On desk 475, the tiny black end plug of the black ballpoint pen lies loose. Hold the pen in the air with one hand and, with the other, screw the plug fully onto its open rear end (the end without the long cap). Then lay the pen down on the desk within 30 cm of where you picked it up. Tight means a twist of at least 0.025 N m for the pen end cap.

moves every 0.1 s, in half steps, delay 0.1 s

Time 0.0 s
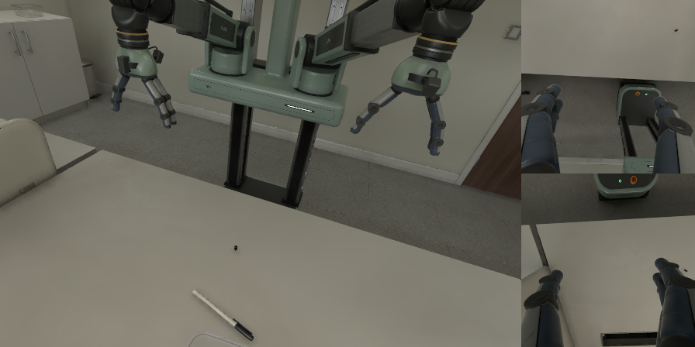C534 R437570407500600500595500469126t500425646i512574647m488574647e444515431 L573552375500600500405500531126t500575645i512426647m488426647e570499399

R500498500 L500498500
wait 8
Lt500499500i500502500m500502500
Lt500501499i500505501m500505501
Lt500487504i500520505m500520505
Lt500469508i500524505m500524505
Lt500469507i500524504m500524504
Lt500465503i500524502m500524502
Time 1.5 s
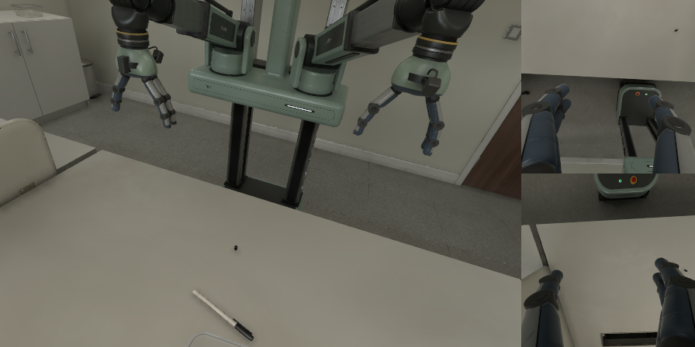C534 R437570407500600500595500469126t500425646i512574647m488574647e444515431 L573552375500600500405500531104t500563649i512442650m488442650e570499399

Lt500463496i500524500m500524500
Lt500463492i500524498m500524498
Lt500464487i500519497m500519497
Lt500467481i500513496m500513496
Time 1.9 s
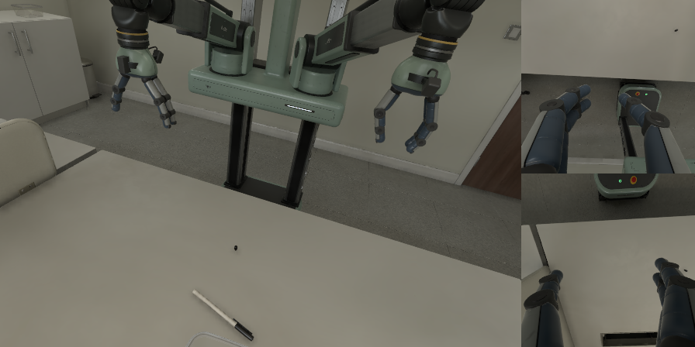C534 R437570407500600500595500469126t500425646i512574647m488574647e444515431 L573552375500600500405500531031t500518650i512470652m488470652e570499399

Lt500470478i500509496m500509496
Lt500476476
Lt500484477
Lt500491482
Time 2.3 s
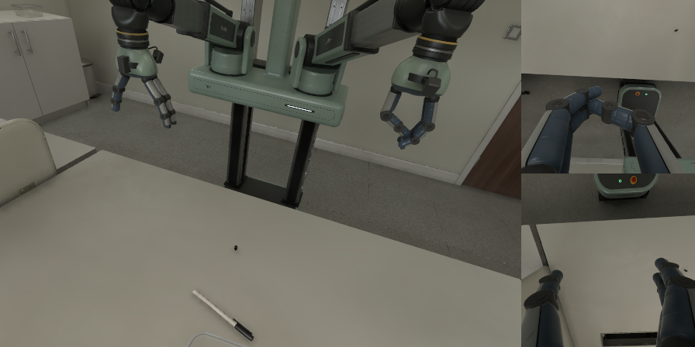C534 R437570407500600500595500469126t500425646i512574647m488574647e444515431 L573552375500600500405500531000t500481627i512484647m488484647e570499399

Lt500496484
Lt500497492
Lt500497493
L498496501t500498493
Lt500498493
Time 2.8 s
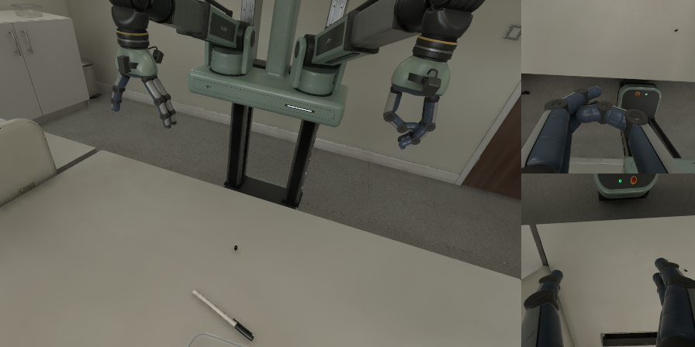C534 R437570407500600500595500469126t500425646i512574647m488574647e444515431 L573552375500600500405500531000t500475613i512483647m488483647e570499399

Lt500498493
Lt500498493
Lt500498493
hold
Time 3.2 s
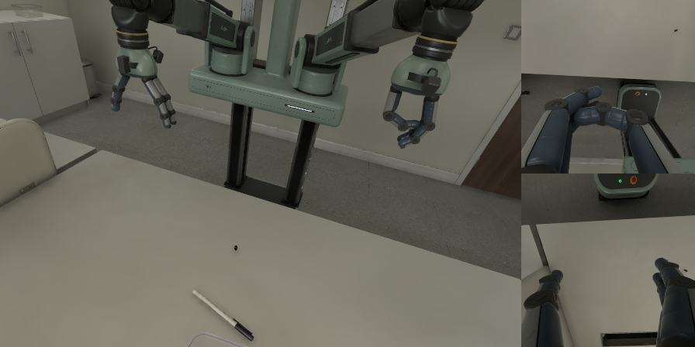C534 R437570407500600500595500469126t500425646i512574647m488574647e444515431 L573551375500600500405500531000t500475609i512483647m488483647e570499399

hold
R510502493t500511500i500488500m500488500 L490502489498510501500
R520504483497500499500t500512500 L479506477495522503500t500499499
R538508465t500511499i500489499m500489499 L461514455491542505500
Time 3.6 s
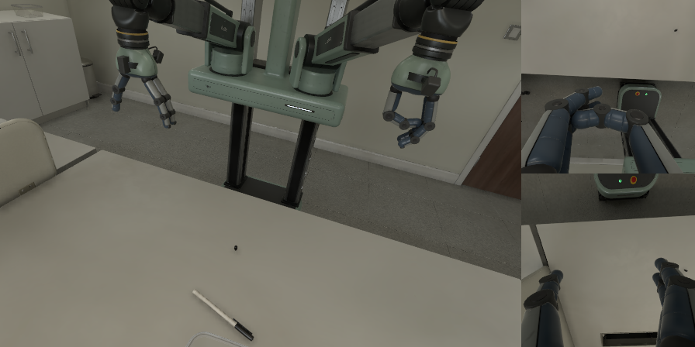C534 R438570407500600500595500469126t500427646i512571647m488571647e445515430 L572551375500600500405500532000t500474605i512484647m488484647e570499398

R551512451496500500500t500508499i500490499m500490499 L446520435488558506500t500498500
R560516442493500499500t500506500i500489500m500489500 L436526423485568506500
R565520439t500506500i500488500m500488500 L431528419482572505500
R567520438493500499500t500506500i500488500m500488500 L430532417479574504500
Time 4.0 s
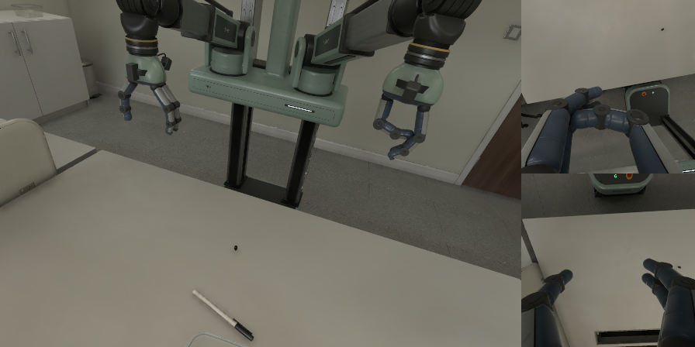C534 R445572400500600498595499469097t500441645i512555647m488555647e450516425 L565555366496600495418500557000t500473606i512484647m488484647e565501393

R569522437493500499500t500507500i500488500m500488500 L431536419479572502500
R569524437493502499500t500508500i500488500m500488500 L431540419479572502500
R568526440492502497500t500509500i500488500m500488500 L432542420478570500500
R567528438t500509500i500488500m500488500 L433546422475568499500
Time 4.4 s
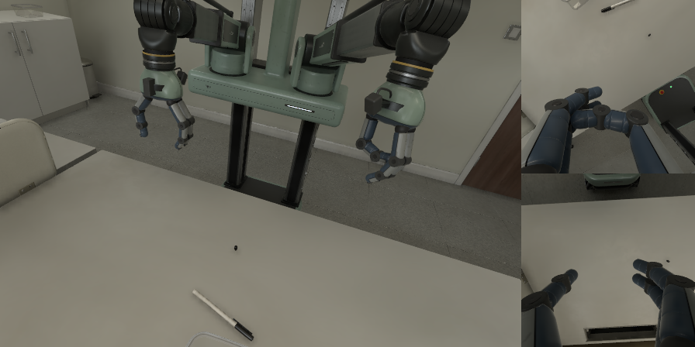C534 R456576390500600495595498469076t500449646i512541647m488541647e459519418 L553560352491599487447507584000t500473606i512484647m488484647e559507385

R568530440492502497500t500509500i500488500m500488500 L434550424474568498500
R565532439493504499500t500509500i500488500m500488500 L436554425473566496500
R565534442493504499500t500511500i500488500m500488500 L437558427473564496500
R565536442493504499500t500512500i500489500m500489500 L440562427472562494500
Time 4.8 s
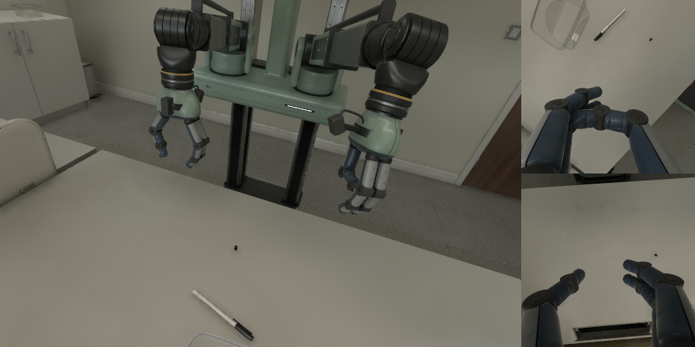C534 R467581380501600491595496468051t500459646i512527647m488527647e468523410 L543569339485596478483519597000t500472605i512484647m488484647e552514377

R563540443492504497500t500512500i500495500m500495500 L442566431472560494500
R563542443492506497500t500512500i500496500m500496500 L444572435471560492500
R561544444494506497500t500512500 L446574438470558491500
R560548446494506497500t500507498i500492498m500492498 L451574444473552491500
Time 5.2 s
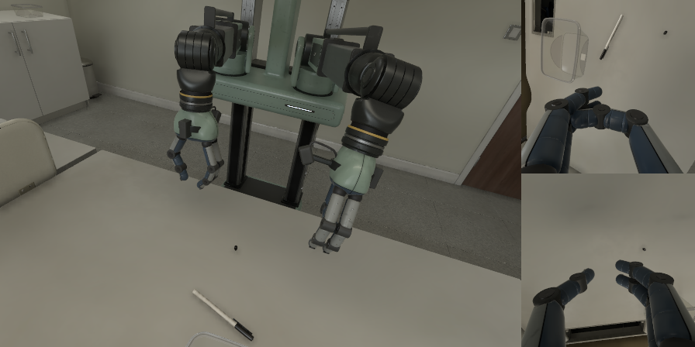C534 R477587370501599487594494466028t500474646i512518647m488518647e476529403 L533579327479593470517533593000t500473606i512484647m488484647e547525370

R558550447494506497500t500504500i500499500m500499500 L456570450475546490500
R557554448492506497500t500508497i500494498m500494498 L466558461478538493500
R555556449492508497500t500515494i500491496m500491496 L474546471481528494500
R550556454493508499500t500500501i500503501m500503501 L484532481487518496500
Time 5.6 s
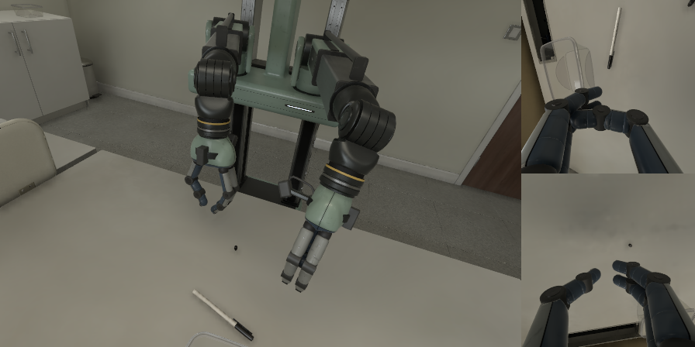C534 R487596361502599484592492463015t500482645i512514646m488514646e484536396 L525591319475590464543544579000t500472605i512484647m488484647e543537366

R545552461495508498500 L490520489492512497500
R535544468495506498500
R527536477496504497500i500503501m500503501
R517524485t500499500
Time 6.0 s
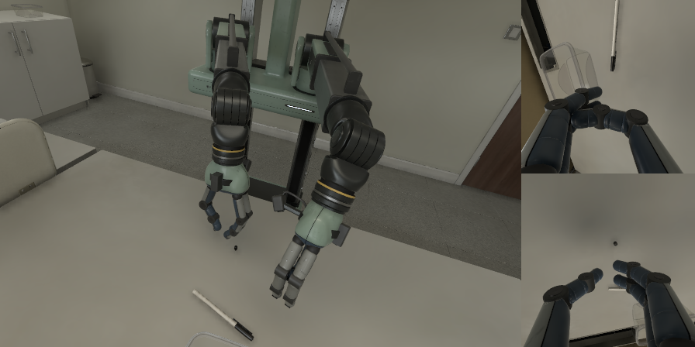C534 R494604354502598481591490459015t500483645i512516647m488516647e490544391 L523596316473588461550547572000t500473606i512484647m488484647e542541365

R510514493
R505506497
hold
hold
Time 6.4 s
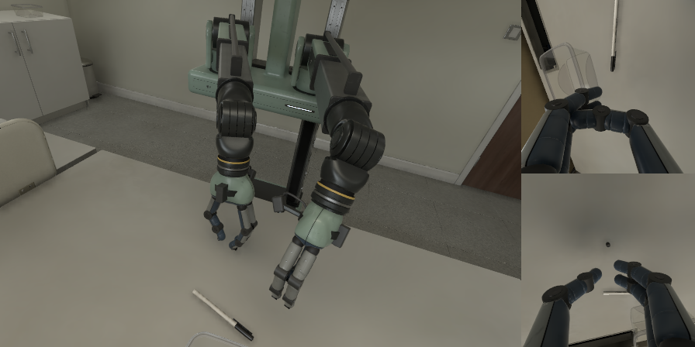C534 R497608352503598480590489458017t500482645i512516647m488516647e492547389 L523596316473588461550548572000t500472605i512484647m488484647e542542365

R500498500
hold
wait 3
R498496501
hold
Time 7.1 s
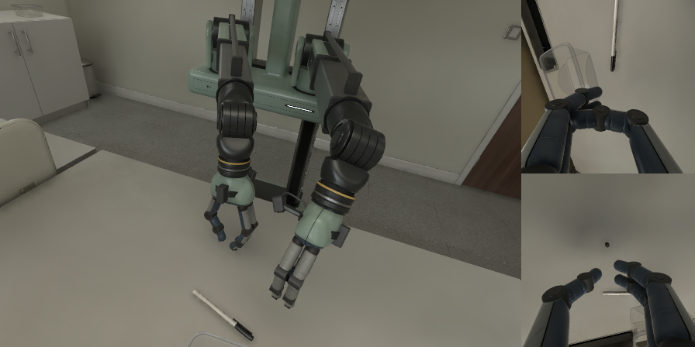C534 R497608352503598480590489458017t500482645i512516647m488516647e492547389 L523596316473588461550548572000t500472605i512484647m488484647e542542365

hold
hold
hold
hold
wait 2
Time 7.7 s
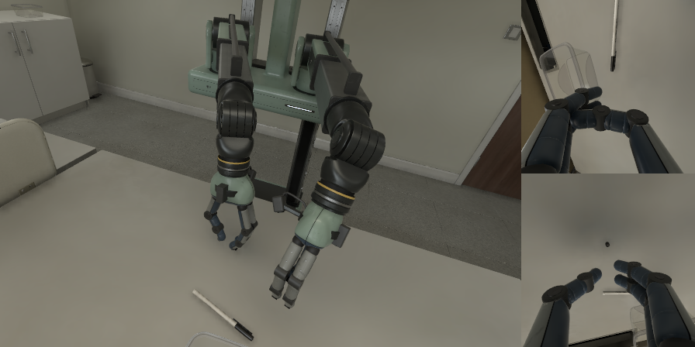C534 R497608352503598480590489458017t500482645i512516647m488516647e492547389 L523596316473588461550548572000t500472605i512484647m488484647e542542365

R503502505
R507510510
R512524514503500501500
R514534518505500502500
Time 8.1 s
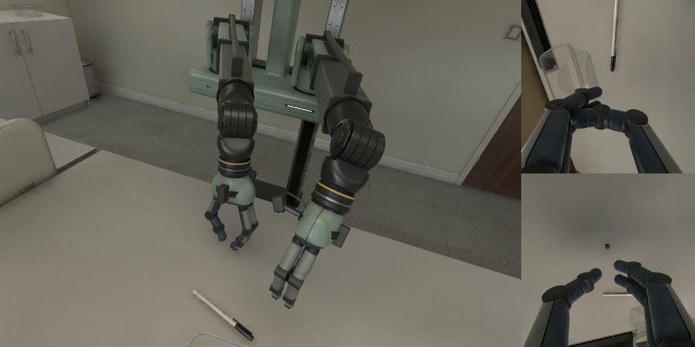C534 R497609352503598480590489458017t500482645i512516647m488516647e493547389 L523596316473588461550548572000t500473606i512484647m488484647e542542365

R514540518
R513540516507500501500
R508536512
R504528507
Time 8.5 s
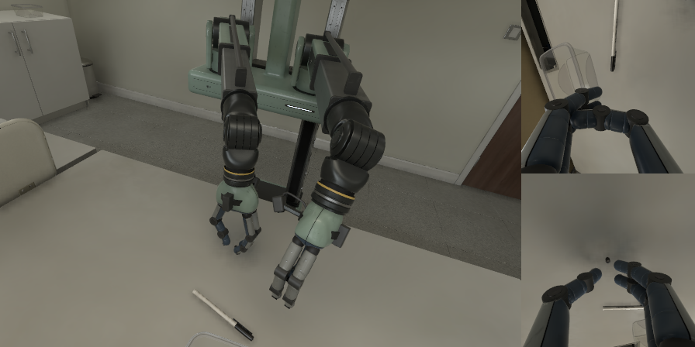C534 R499615355502599483590491458017t500482645i512516647m488516647e495552390 L523596316473588461550548572000t500473606i512484647m488484647e542542365

R502520504
hold
hold
hold
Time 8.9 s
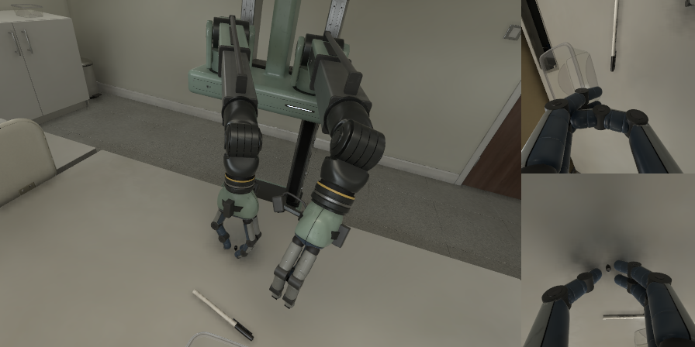C534 R500619356502599484590491458017t500482645i512516647m488516647e495556390 L523596316473588461550548572000t500472606i512484647m488484647e542542365

hold
hold
hold
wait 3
Rt500505500i500495500m500495500
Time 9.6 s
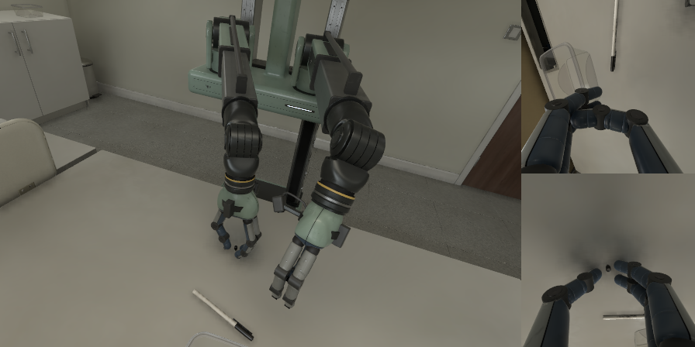C534 R500619356502599484590491458017t500482645i512516647m488516647e495556390 L523596316473588461550548572000t500472606i512484647m488484647e542542365

R499498503
Rt500505500i500494500m500494500
Rt500505500i500494500m500494500
Rt500505500i500494500m500494500
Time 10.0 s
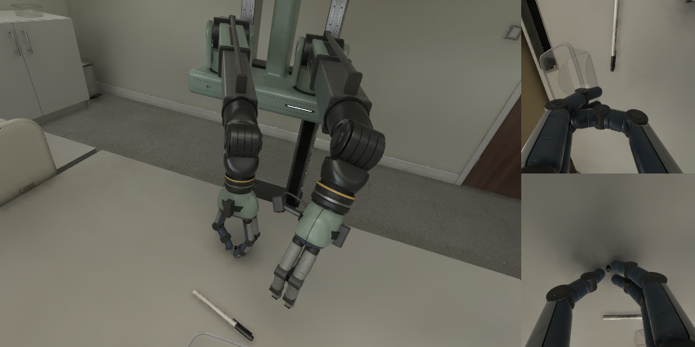C534 R500619356502599484590491458007t500487645i512511647m488511647e495556390 L523596316473588461550548572000t500473606i512484647m488484647e542542365

Rt500505500i500494500m500494500
Rt500500499i500498499m500499499
Rt500503498i500496497m500498498
Rt500506497i500494497m500496498
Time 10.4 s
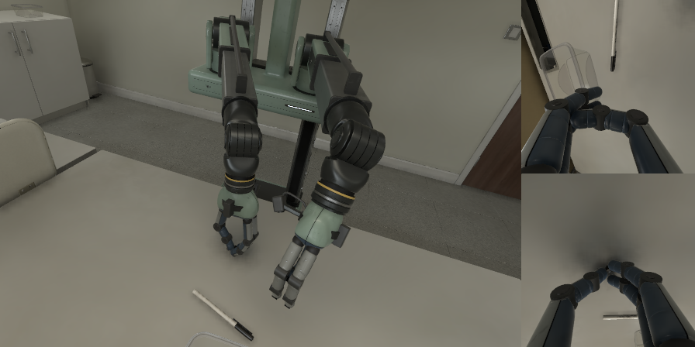C534 R500619356502599484590491458000t500490645i512508647m488506646e495556390 L523596316473588461550548572000t500472606i512484647m488484647e542542365

Rt500508497i500493497m500495498
hold
Ri500492497
Rt500503499i500494498m500499500
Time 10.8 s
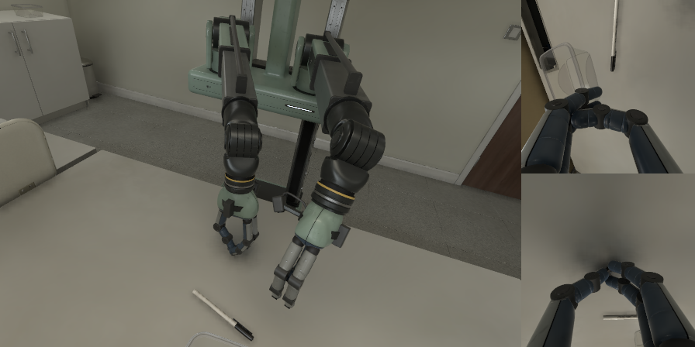C534 R500619356502599484590491458000t500492644i512508647m488503645e495556390 L523596316473588461550548572000t500473606i512484647m488484647e542542365

Rt500501500i500495499m500502501
Ri500495498
Rm500501500
R498490501500498496500t500503498
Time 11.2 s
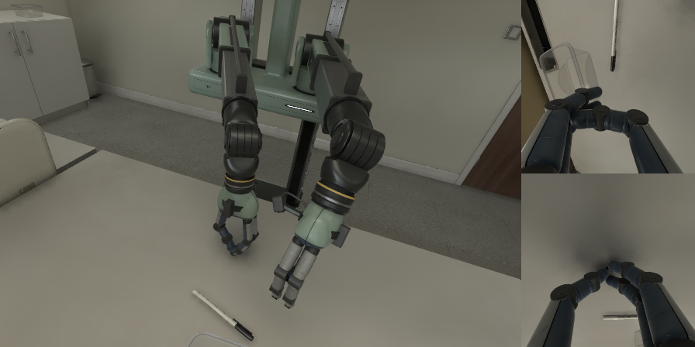C534 R500619356502599484590491458000t500491645i512508647m488504646e495556390 L523596316473588461550548572000t500472605i512484647m488484647e542542365

R498480501497494490500t500504498i500495498m500499499
R494462501494488480500t500505498i500494498 Lt500500499
R488442504492480471500m500499500 Lt500500498
R482426505487474462500
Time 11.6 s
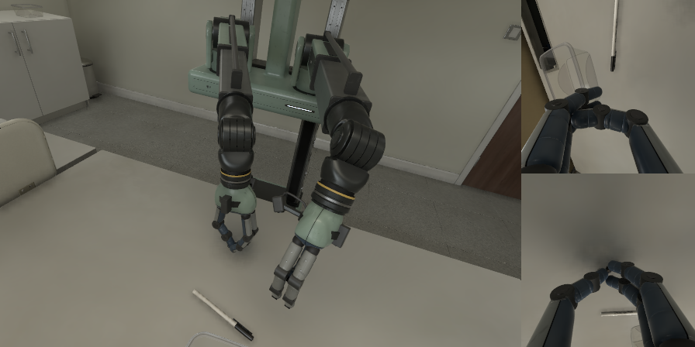C534 R500615356509598483591485462000t500492645i512508647m488503645e493554391 L523596316473588461550548572000t500473606i512484647m488484647e542542365

R477416507484472456500 Lt500499500
R473414509481470454500 L492502502
R469416509479470455500t500505498i500492497m500498499 L480514506
R464416509476468454500t500506498m500497499 L458530510498500501500
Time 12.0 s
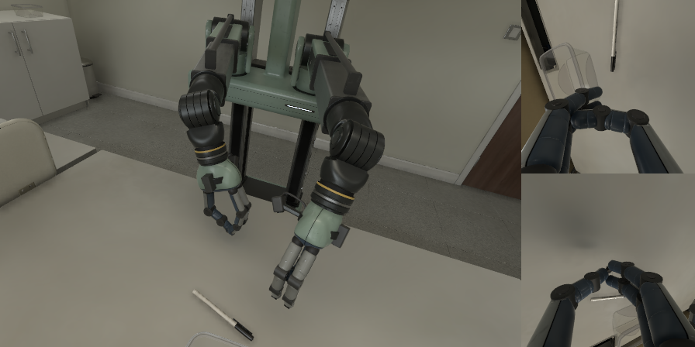C534 R497603357535591478589461478000t500492645i512508647m488503645e478547395 L523596316473588461550548572000t500473605i512484647m488484647e542542365

R461420511474468455500t500507497i500491496 L434550516t500499498
R457422513473470456500t500508496i500490495m500496498 L419562522498500501500
R454424515470470455500t500509496i500489495m500496498 L417566523498500501500
R449426515466470457500m500495498 L425558521496500502500t500499500
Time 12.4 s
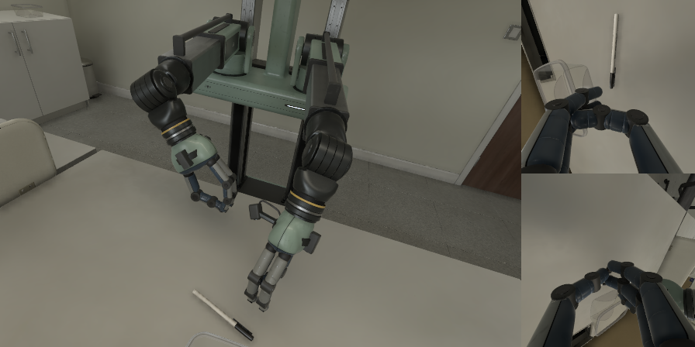C534 R491590359560576474578438500000t500493645i512507647m488502645e460543399 L513604318472588460550548572000t500473605i512484647m488484647e535548367

R445432515464470456500t500509496i500489495 L438548516
R441440517463472458500 L455534512
R439450518465474462500 L471522508
R444464518467480467500 L482512505t500500499
